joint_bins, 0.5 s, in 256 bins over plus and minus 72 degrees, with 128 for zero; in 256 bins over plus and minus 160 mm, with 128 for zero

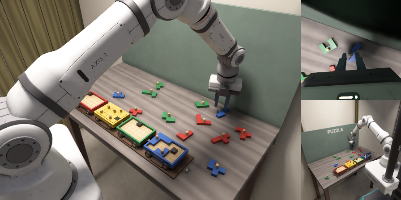R joints -4 56 78 6 42 -39, 725 59 46, 8 8 -99, 61 -79 -1, 25. Torso joints 434. Base. Camera 115 -399 589, 43 69 -58, 84 -55 -3

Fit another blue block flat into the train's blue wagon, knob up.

128 129 128 128 127 128 58 128 128 128 128
